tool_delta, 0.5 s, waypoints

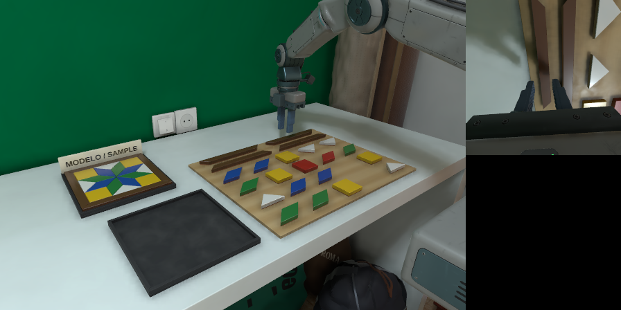R 168 363 995, 1 100 0, 57 -1 -82, 29. Base. Camera 418, 0 42 91, 100 0 0

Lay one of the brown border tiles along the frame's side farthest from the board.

R499501528501500499494 B500500500
